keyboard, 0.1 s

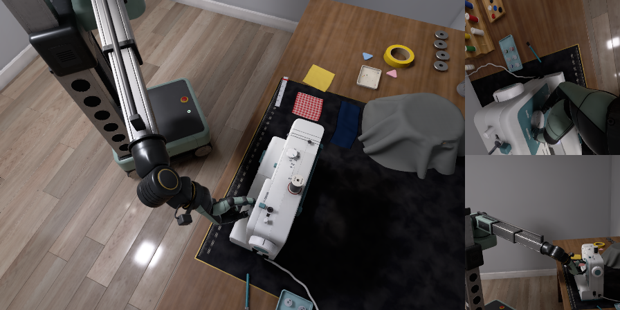R 22 684 220, 97 15 18, -10 97 -23, 20, tips 15 22 124, 15 71 126, 7 45 63, -10 43 56. Camera 899, -2 88 47, 100 3 0

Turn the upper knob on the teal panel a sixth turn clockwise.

> a3 r1 w1
